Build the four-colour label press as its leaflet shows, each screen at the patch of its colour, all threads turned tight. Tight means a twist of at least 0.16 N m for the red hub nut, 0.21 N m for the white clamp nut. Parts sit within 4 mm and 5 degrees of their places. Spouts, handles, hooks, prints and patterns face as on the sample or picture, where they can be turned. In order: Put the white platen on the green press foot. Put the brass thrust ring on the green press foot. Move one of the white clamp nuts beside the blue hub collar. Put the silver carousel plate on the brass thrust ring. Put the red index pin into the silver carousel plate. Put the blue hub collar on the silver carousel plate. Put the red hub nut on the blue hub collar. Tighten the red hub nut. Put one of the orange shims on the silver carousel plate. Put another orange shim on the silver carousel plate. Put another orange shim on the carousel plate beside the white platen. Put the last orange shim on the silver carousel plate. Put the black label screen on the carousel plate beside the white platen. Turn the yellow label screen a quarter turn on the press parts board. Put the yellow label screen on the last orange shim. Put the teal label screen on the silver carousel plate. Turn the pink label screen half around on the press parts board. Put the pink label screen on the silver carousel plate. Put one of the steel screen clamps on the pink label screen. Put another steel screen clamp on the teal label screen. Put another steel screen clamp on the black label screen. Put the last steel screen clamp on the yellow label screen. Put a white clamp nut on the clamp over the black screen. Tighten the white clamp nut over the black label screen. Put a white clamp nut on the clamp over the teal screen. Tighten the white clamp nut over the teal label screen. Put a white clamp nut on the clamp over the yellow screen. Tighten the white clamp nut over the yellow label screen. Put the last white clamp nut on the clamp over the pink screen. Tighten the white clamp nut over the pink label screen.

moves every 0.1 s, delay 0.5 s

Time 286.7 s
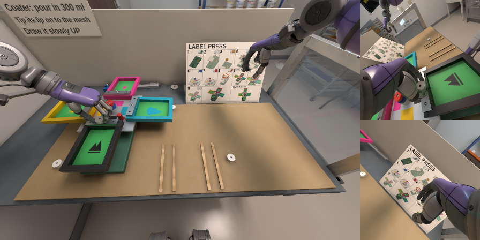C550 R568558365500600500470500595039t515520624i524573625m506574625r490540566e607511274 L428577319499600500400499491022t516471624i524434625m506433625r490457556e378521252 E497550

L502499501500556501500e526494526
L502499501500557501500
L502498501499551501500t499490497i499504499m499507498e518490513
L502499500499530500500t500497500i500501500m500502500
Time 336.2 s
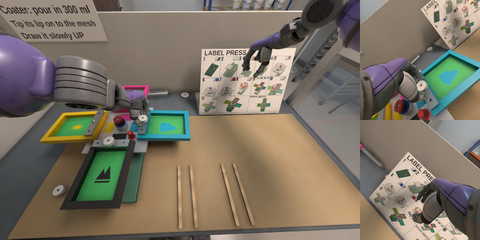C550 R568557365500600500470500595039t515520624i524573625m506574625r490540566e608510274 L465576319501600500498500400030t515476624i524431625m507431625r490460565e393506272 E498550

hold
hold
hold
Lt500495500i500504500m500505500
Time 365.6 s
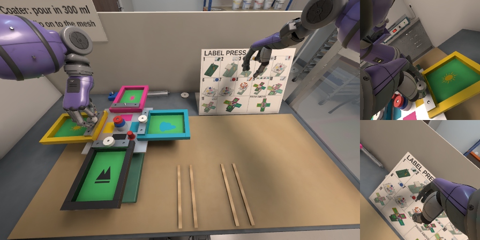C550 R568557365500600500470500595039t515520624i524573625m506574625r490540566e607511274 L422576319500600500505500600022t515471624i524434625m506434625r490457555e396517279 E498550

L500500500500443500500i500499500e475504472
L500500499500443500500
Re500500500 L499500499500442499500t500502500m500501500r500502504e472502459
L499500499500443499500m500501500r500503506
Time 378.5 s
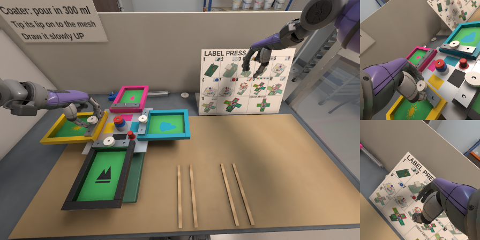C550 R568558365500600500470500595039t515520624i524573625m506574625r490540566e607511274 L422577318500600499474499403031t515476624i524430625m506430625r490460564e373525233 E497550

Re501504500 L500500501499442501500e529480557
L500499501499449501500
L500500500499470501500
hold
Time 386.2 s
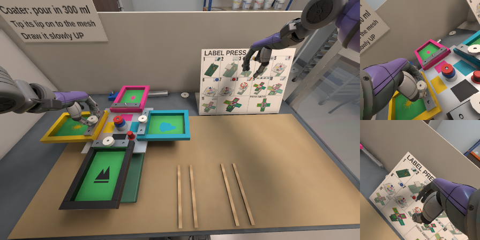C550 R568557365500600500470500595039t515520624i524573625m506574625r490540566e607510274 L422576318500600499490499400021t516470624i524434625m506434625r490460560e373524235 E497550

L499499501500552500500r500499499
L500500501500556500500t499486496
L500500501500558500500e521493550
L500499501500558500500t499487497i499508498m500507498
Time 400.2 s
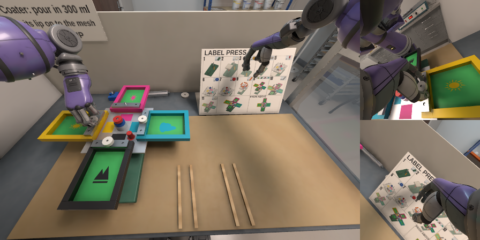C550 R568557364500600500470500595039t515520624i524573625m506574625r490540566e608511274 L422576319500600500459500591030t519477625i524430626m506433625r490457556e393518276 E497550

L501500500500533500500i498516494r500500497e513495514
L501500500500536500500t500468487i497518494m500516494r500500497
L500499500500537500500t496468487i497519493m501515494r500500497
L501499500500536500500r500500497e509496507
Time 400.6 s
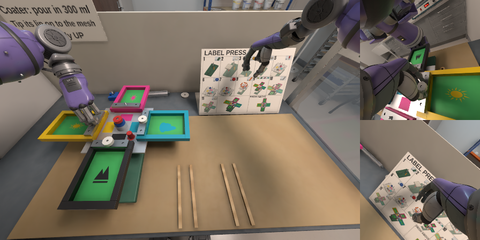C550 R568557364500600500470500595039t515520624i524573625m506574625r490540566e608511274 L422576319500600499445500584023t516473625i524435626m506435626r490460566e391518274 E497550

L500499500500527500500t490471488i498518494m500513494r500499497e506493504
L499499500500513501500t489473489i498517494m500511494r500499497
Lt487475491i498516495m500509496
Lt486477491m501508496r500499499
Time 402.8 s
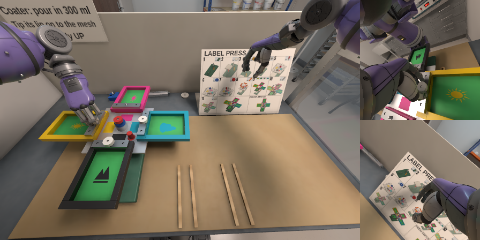C550 R568558365500600500470500595039t515520624i524573625m506574625r490540566e608512274 L422577319500600500445500583025t516475625i524436626m506435625r490460566e392518274 E497550

L501500500500537500500t494468487r500500497
L500500500500527501500t492469487r500499497
L499500500500513501500t490471488m501510495r500499497
Lt488473489m501508496
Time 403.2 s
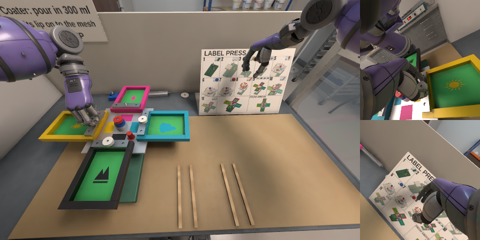C550 R568558365500600500470500595039t515520624i524573625m506574625r490540566e607511274 L422577319500600500476500597020t522471624i524435625m506437624r490460563e395517277 E497550

Lt487474490i498518494m501507497r500499498
L498500500t489476491i499517494
Lt495489497i500508498m501503499
Lt501500500i499500500m500500499r500501501
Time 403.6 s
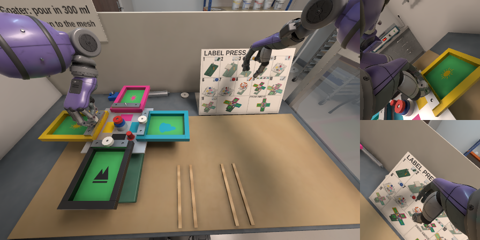C550 R568557365500600500470500595039t515520624i524573625m506574625r490540566e607511274 L423577319500600500519500598018t525470624i523434626m504440624r490459559e398516281 E497550

Lt500501500i499499500m500499500
Lt499501500i499498500m500498500
Lt499502500i500498500m500498500
Lt499503500i500497500m500497500
Lt495507500i500495500m501491501r500500504
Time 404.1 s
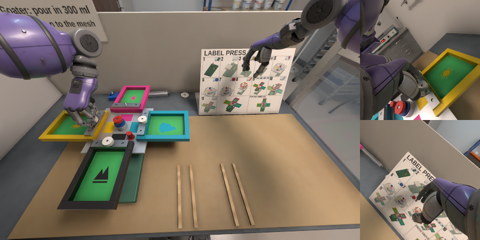C550 R568557365500600500470500595039t515520624i524573625m506574625r490540566e607511274 L423577319500600499520501598019t525471624i524434626m505439624r490458556e398516281 E497550

Lt493506500m501489501r500501506
Lt492504500i501498499m502493500r500501506
Lm501498500r500500504
L500493500t497500500r500500503
L500483500t498501500i500499500m500500501e501491499
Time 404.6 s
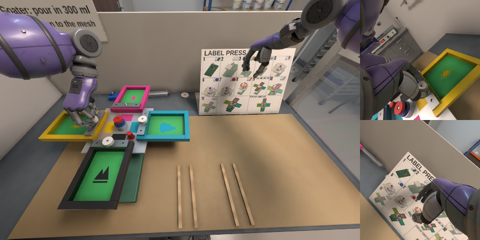C550 R568557365500600500470500595039t515520624i524573625m506574625r490540566e608511274 L423577319500600500521500598026t526474624i523430626m504436624r490459557e398516281 E497550

L508479502500496500500t499503500i500497500m500498500r500500501e505489502
L519483506500490500500m500498500e511490507
L534487511500483500500e518494513
L546491515500478500500e525496518
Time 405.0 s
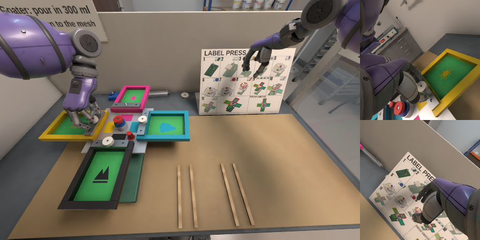C550 R568557365500600500470500595039t515520624i524573625m506574625r490540566e608511274 L423577319500600500520500598038t517479624i524427625m506426625r490460564e398516281 E497550

L553495517500475500500
L554496518500474499500
L555499518500473499500e528503517
L557501518500471500500e528502515
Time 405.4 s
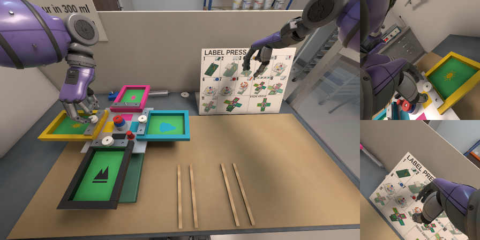C550 R568557364500600500470500595039t515520624i524573625m506574625r490540566e608511274 L426569320500600500514500599042t515482624i524424625m506425625r490460566e401512282 E498550

L556503518501470500500e523503511
L556506518501470499500e521504509
L554507518501471499500
L555510518500471499500
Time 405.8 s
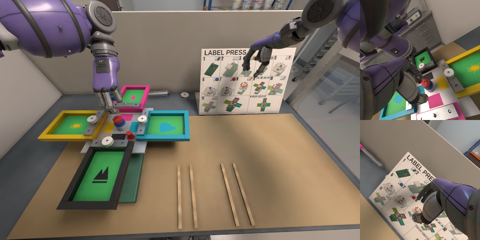C550 R568557364500600500470500595039t515520624i524573625m506574625r490540566e607511274 L447566327500600500480500598043t515482624i524424625m506425625r490460566e412511289 E497550

L555515518500471499500
L553518517501473500500
L548526515501474500500
L539534513501477500500
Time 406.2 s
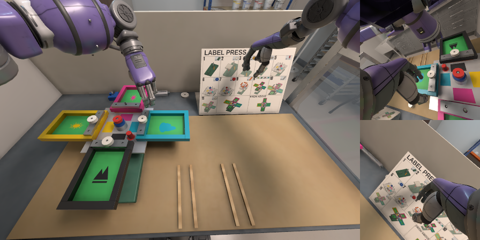C550 R568557364500600500470500595039t515520624i524573625m506574625r490540566e607511274 L470567334499600500441500581043t515482624i524424625m506425625r490460566e423513295 E497550

L524543509501483499500e506527503
L511550504501491499500
L501547501
L499535501501499500500
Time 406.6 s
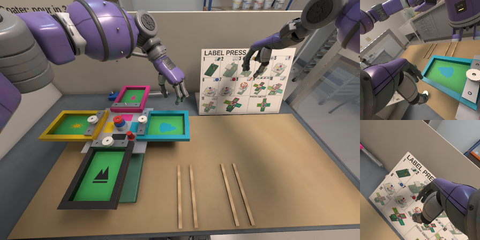C550 R568557364500600500470500595039t515520624i524573625m506574625r490540566e608511274 L493573341499600499414500551043t515482624i524424625m506425625r490460566e433517299 E497550

L500521500
L500509500501500500500
hold
hold
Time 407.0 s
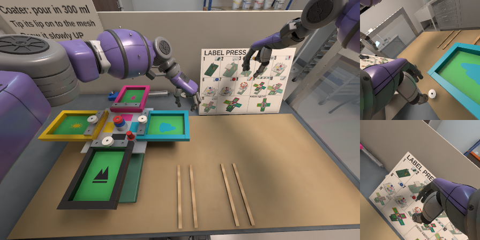C550 R568557364500600500470500595039t515520624i524573625m506574625r490540566e607511274 L505589345500600499404500528043t515482624i524424625m506425625r490460566e437527300 E497550

L500501500
L500508499
L500514499
L500515499
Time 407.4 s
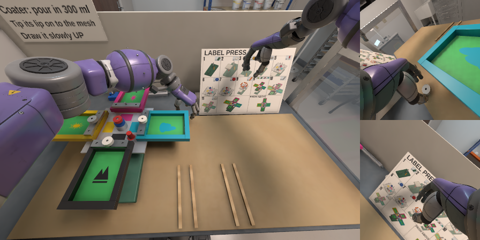C550 R568557364500600500470500595039t515520624i524573625m506574625r490540566e608511274 L505599345500600499404500527043t515482624i524424625m506425625r490460566e438533300 E497550

L500513500t500497500i500502500m500502500
L500510500t500491500i500508500m500508500
L500509500t500488500i500511500m500512500
L500505500t500499500i500502500m500501500
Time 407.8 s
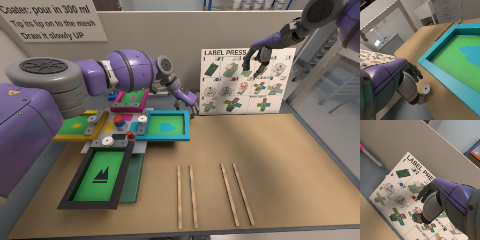C550 R568557364500600500470500595039t515520624i524573625m506574625r490540566e608511274 L505600345500600500404500527043t515482624i524424625m506425625r490460566e438534300 E497550

Lt500492498i499504499m500503498r500500499
Lt501480494i499509498m500508497r500500497
Lt503468488i498516495m500516494
Li498516495r500500497
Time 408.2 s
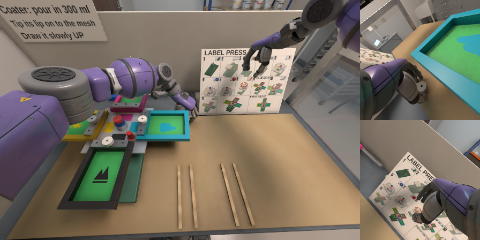C550 R568557364500600500470500595039t515520624i524573625m506574625r490540566e608511274 L504606345500600500404500527037t515479624i524427625m506428625r490460566e439538300 E497550

Lt503471488i498516495m499515494r500500497
Lr500500497
Lr500500497
Li497516495r500499497
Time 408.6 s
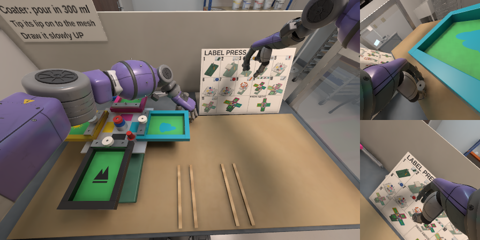C550 R568557364500600500470500595039t515520624i524573625m506574625r490540566e608511274 L504607345500600500404500527023t515471623i524432625m506433624r490460565e439538300 E497550

hold
L500498500
L499489500500498500500r500499498e494488500
L496477500500494500500
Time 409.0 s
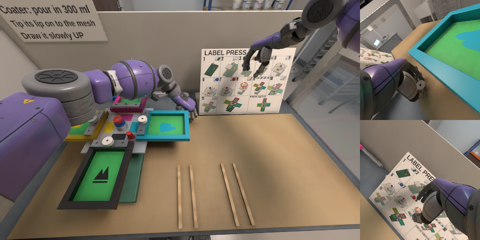C550 R568557364500600500470500595039t515520624i524573625m506574625r490540566e608511274 L504607345500600500404500527021t516470623i524433625m506434624r490460561e439538300 E497550

L485468499500485500500
L473463498500476500500r500499499
L462463498500470500500e447459482
L456467497500467499500e449456476
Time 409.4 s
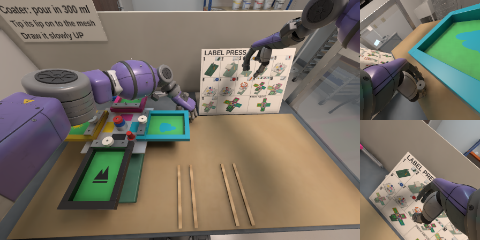C550 R568557364500600500470500595039t515520624i524573625m506574625r490540566e608511274 L504607345500600500404500527021t516470623i524433625m505434624r490459558e439538300 E497550

L453471496499464499500
L454476494499465499500
L453477496499465499500e469463468
L452480496499465499500e471472467
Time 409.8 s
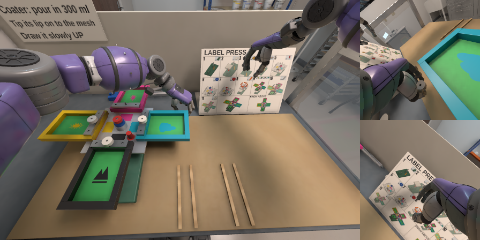C550 R568557364500600500470500595039t515520624i524573625m506574625r490540566e607511274 L499595345500600500400500507021t516470623i524433625m505434624r490458556e427527298 E497550

L450481496499464500500e470481465
L449482495499464500500e469493465
L451485496500467500500e469508468
L455488497500471500500e472519473
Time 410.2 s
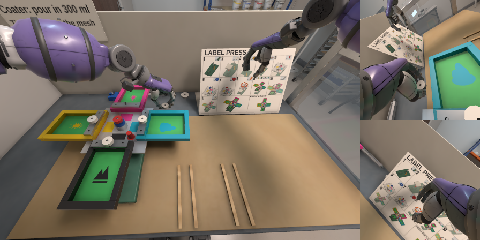C550 R568557364500600500470500595039t515520624i524573625m506574625r490540566e608511274 L479582343501600501409501458021t516470623i524433625m505434624r490457556e407509286 E497550

L467494498500479500500e481519482
L477498499500485500500e488514488
L490501500500492501500e495508496
L497501500e499503500
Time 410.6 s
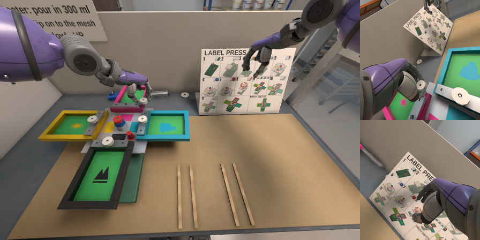C550 R568557364500600500470500595039t515520624i524573625m506574625r490540566e608511274 L459575341502600500441501419021t516470623i524433625m505435624r490457556e395501272 E498550

hold
hold
L500503500
L501505499501501499500e498506499
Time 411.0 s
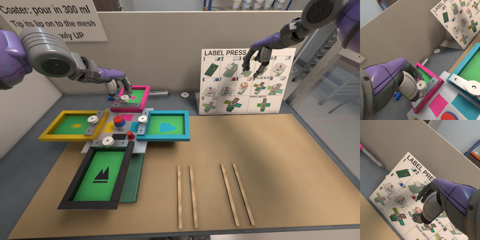C550 R568557364500600500470500595039t515520624i524573625m506574625r490540566e608511274 L444571340502600502470502405021t516470623i524433625m505435624r490457556e385508262 E498550

L501507499e497510499
L500507500e498509500
L500507500e499506501
L500507500
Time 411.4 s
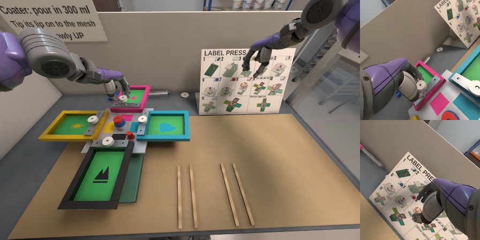C550 R568557365500600500470500595039t515520624i524573625m506574625r490540566e608511274 L443572340501600502473502404021t516470623i524433625m505435624r490457556e385509262 E497550

L500505500t502472488
hold
hold
L499501500498515501500t501474490m500513495
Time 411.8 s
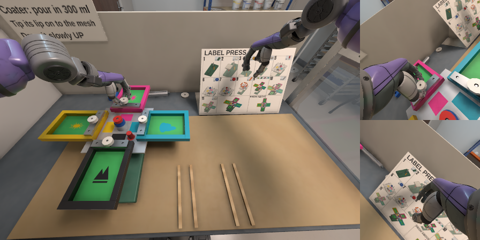C550 R568557364500600500470500595039t515520624i524573625m506574625r490540566e608511274 L444574340502600503472503404021t516470623i524433625m505435624r490457556e384511262 E497550

L499501500497530502500t501477492i498514496m501511496
L499501501498537502500t500480493i498513496
L499501501499539501500t500482494i498512497m500510497
L499501500499541501500t500483495i498511497m500509497
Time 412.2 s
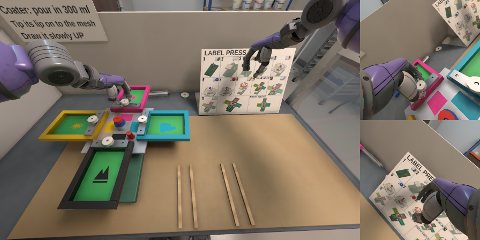C550 R568557364500600500470500595039t515520624i524573625m506574625r490540566e608511274 L443576340502600503472503404021t516470623i524433625m505435624r490457556e384513262 E497550

L499500500500544500500t500485495i499510497m500508497
L498500501500550499500
L498500501500556499500t500484495
L500500500500558500500t500482495i498511497m500509497e535508539
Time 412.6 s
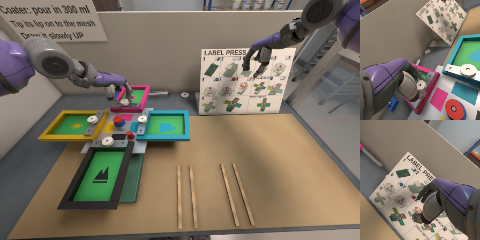C550 R568557364500600500470500595039t515520624i524573625m506574625r490540566e607511274 L443576340500600500442500419021t515470624i524433625m506434624r490457556e384514263 E497550

L501500500500558500500t500479493i498512497m500510496
L500500500500557500500t501479493i498511497
L500500500500558500500e553501537
L500500500500558501500t501480494i498510497m499509497
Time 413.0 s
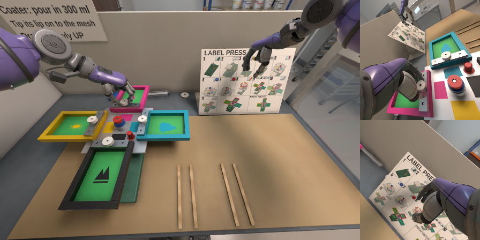C550 R568557364500600500470500595039t515520624i524573625m506574625r490540566e608511274 L443576341499600500405499469022t515470624i524433625m506434624r490457556e388520270 E497550

L500499500500550501500t501487496i499507498m500506498
L500499500500529501500t500497500i500502500m500501500
L500500500500503501500t500501500i500499500m501499500
L499500500500473502500i500499500m500498500e480498491
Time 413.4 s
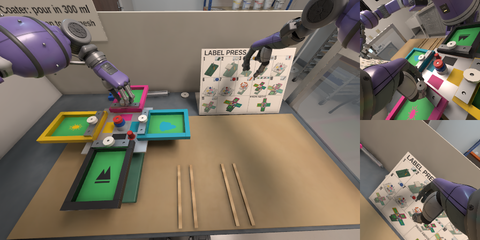C550 R568557364500600500470500595039t515520624i524573625m506574625r490540566e608511274 L443576341501600500413501549022t515471624i524434625m507435624r490457556e405524287 E497550

L498501500500452501500t499501500i500498500m500498500
L498500500500443500500e448497470
L499499499500439500500t500501500m500499500
L500499499500438500500
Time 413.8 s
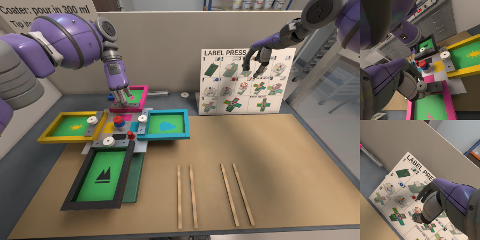C550 R568557364500600500470500595039t515520624i524573625m506574625r490540566e607511274 L443576341501600499462501593023t516472624i524433625m506435625r490457556e422524296 E497550

L500499499501441500500e455492457
L500499500501444499500i500501500r500500501
L500499499501446499500t500501500r500501503e472486465
L500500499501452499500i499500500r500502505
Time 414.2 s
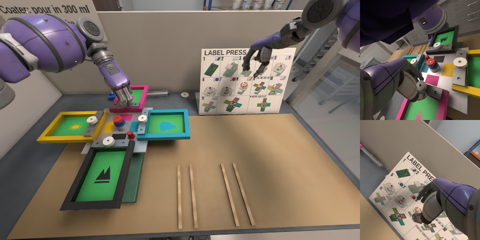C550 R568557364500600500470500595039t515520624i524573625m506574625r490540566e608511274 L443576341499600500419500559027t515474624i524431625m507432625r490457556e408523289 E497550

L501499500501457499500e489481479
L501500500501460499500r500501503
L501499499500462500500r500500502
L501499499500462500500i501500500r500500502e499502499
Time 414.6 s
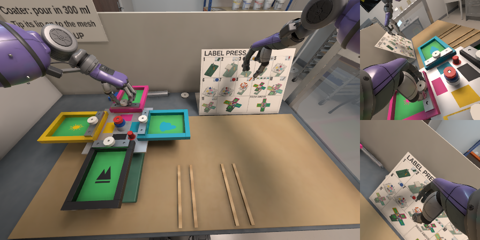C550 R568557365500600500470500595039t515520624i524573625m506574625r490540566e608512274 L443576341499600499403498477028t515475624i524431625m507431625r490457556e390521272 E498550

L501500500500462500500m500499500r500500502e499516504
L499501501500455500500r500500502
L500500501500448500500
L501499501501443501500i500499500
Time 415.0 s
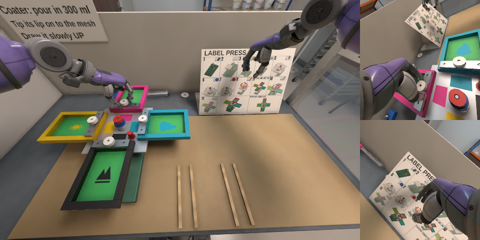C550 R568557364500600500470500595039t515520624i524573625m506574625r490540566e608511274 L443576341499600499435499424029t514475624i523431625m507431625r490459561e385513264 E498550

L501499501501442501500r500500501
L501500501500441501500e539493539
L501500501500441501500t501501500r500500502e543492537
L500500501499441501500e544495533
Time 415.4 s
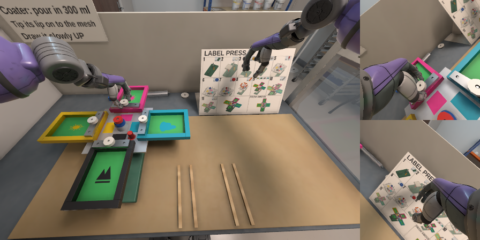C550 R568557365500600500470500595039t515520624i524573625m506574625r490540566e608511274 L443576340500600498488498401030t514475624i524431625m507430625r490459563e385516265 E497550

L500501500499440501500e548488529
L501500500499440501500e548482523
L500499500499441501500e543486517
L501498501500458501500e531492511
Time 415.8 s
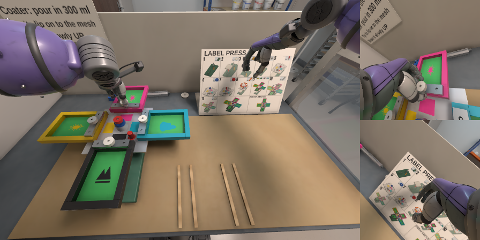C550 R568557365500600500470500595039t515520624i524573625m506574625r490540566e608511274 L443576341501600500566499425030t514475624i524430625m507430625r490459565e398514280 E497550

L500499501500481500500
hold
L500501499500500500500
hold
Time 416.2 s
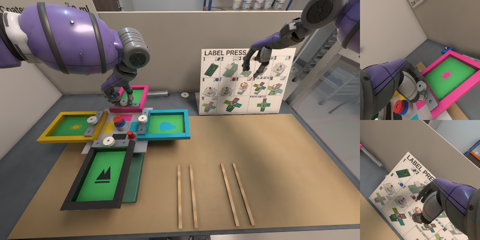C550 R568557364500600500470500595039t515520624i524573625m506574625r490540566e608511274 L443576341500600499600500500031t515476624i524430625m507430625r490459566e416509291 E498550

Lt500499500i500501500
Lt500495500i500505500m500504500
L499500500500502500500
L499500500500518500500t500496500i500504500m500504500
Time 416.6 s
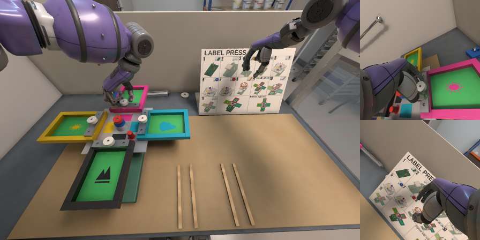C550 R568557365500600500470500595039t515520624i524573625m506574625r490540566e608511274 L443576341500600499592500538031t515476624i524430625m507430625r490459566e424507294 E497550

L500500500500540500500t500492498i499503499m500502499r500500499
L500500500500554499500t501481494i498508497m499507497r500500497e472484482
L500500500500558499500t502474490i498512496m499511495
L499499500500559500500t502477492i499511497m500510496r500500497
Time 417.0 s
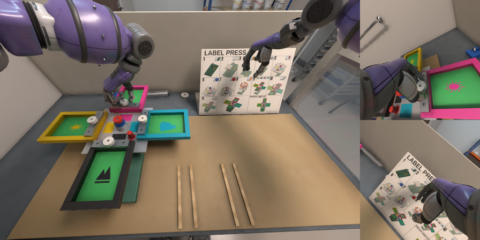C550 R568557364500600500470500595039t515520624i524573625m506574625r490540566e608511274 L443576341500600499593500538028t515475624i524432625m507431625r490459566e424507294 E497550

L499500499500560499500t501477492i499512497m500511496r500500497
L499499500500559499500
L499499500500558499500t501479493i498511497m500510497r500500497
L499500500500556499500t500481494i498509497m500508497
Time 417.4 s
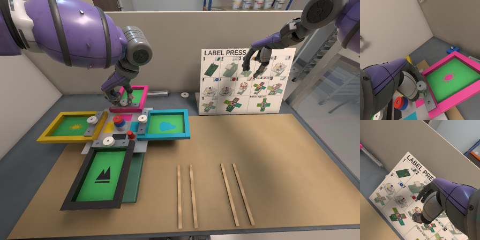C550 R568557364500600500470500595039t515520624i524573625m506574625r490540566e607511274 L443576341500600499600500491023t516471624i524434625m506434625r490459565e417504290 E497550

L499500500500554499500t500483495i498508498m500507498r500499497
L499500500501548499500t500485496i498507498r500499497e480509476
L499500501500543499500t500487496i499507498m500506498
L499499501500539499500r500499499
